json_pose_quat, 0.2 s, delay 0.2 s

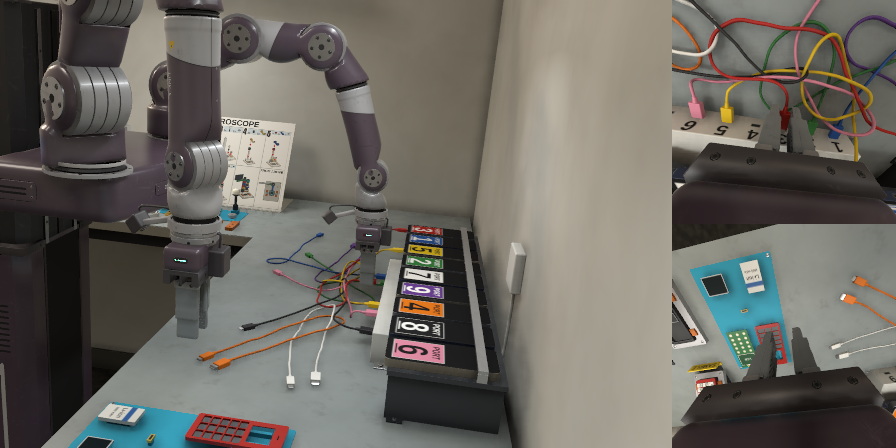R 275 -312 139, 0 0 -100, 1 100 0, 25. L 475 213 48, 4 0 -100, 1 100 0, 15. Base. Camera 558 -1113 523, -12 96 -26, 99 14 8
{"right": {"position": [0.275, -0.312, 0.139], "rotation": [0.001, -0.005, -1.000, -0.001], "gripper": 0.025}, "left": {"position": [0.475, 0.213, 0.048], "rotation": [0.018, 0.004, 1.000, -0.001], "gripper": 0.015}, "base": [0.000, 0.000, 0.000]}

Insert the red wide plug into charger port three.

{"right": {"position": [0.275, -0.313, 0.138]}, "left": {"position": [0.479, 0.218, 0.029], "rotation": [0.041, 0.004, 0.999, 0.000], "gripper": 0.000}}
